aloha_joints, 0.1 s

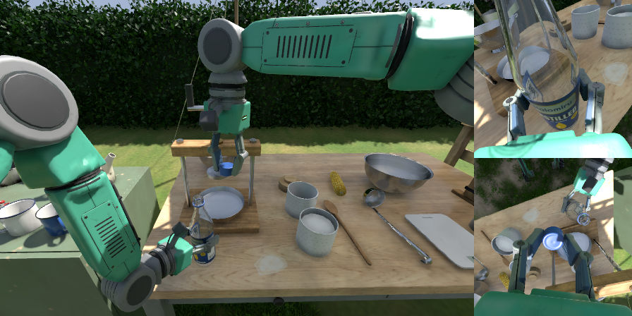R joints 120 4 80 75 -57 -90 -82, 488 21 364, -4 2 -100, 49 87 0, 31. L joints 116 -1 13 122 -23 74 -14, 526 91 120, 79 -54 -29, -56 -83 0, 64. Torso joints 305. Base. Head 0 27. Camera 136 0 567, 89 0 -46, 0 -100 0
[2.018, -0.022, 0.231, 2.130, -0.403, 1.289, -0.236, 0.55, 2.090, 0.077, 1.392, 1.308, -0.995, -1.579, -1.437, 0.27, 0.305, 0.000, 0.000, 0.000, -0.001, 0.475]

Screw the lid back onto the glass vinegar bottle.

[2.020, -0.021, 0.231, 2.131, -0.404, 1.289, -0.236, 0.47, 2.036, -0.009, 1.425, 1.214, -1.065, -1.600, -1.847, 0.18, 0.304, 0.000, 0.000, 0.000, -0.002, 0.475]
